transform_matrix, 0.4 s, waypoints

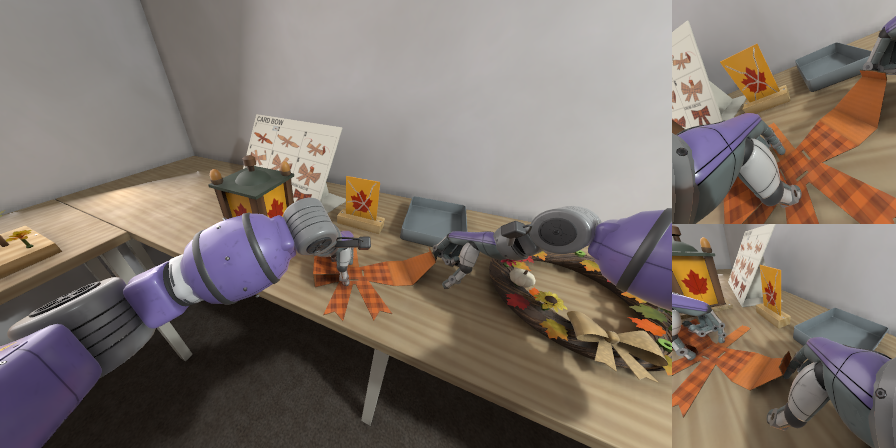R 560 -231 35, -13 46 -88, 99 14 -7, 33, tips 15 14 125, 15 79 125, 6 44 74, -10 40 66. L 586 -29 16, -3 -17 -98, -98 20 0, 33, tips 15 -13 124, 15 -79 125, 6 -44 74, -10 -40 66. Base. Camera 206 0 405, 83 0 -56, 0 -100 0
right matrix: -0.094 0.987 -0.130 0.560 0.878 0.144 0.456 -0.231 0.469 -0.072 -0.881 0.035; gripper: 0.033; thumb: 0.015 0.014 0.125; index: 0.015 0.079 0.125; middle: 0.006 0.044 0.074; ring: -0.010 0.040 0.066
left matrix: -0.194 -0.981 -0.033 0.586 -0.965 0.196 -0.173 -0.029 0.176 -0.002 -0.984 0.016; gripper: 0.033; thumb: 0.015 -0.013 0.124; index: 0.015 -0.079 0.125; middle: 0.006 -0.044 0.074; ring: -0.010 -0.040 0.066
base: 0.000 0.000 0.000

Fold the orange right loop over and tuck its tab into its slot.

right matrix: -0.088 0.986 -0.142 0.560 0.820 0.153 0.552 -0.200 0.566 -0.068 -0.822 0.044; middle: 0.007 0.044 0.074
left matrix: -0.205 -0.978 -0.039 0.586 -0.963 0.209 -0.170 -0.029 0.175 0.003 -0.985 0.013; gripper: 0.032; thumb: 0.014 -0.014 0.125
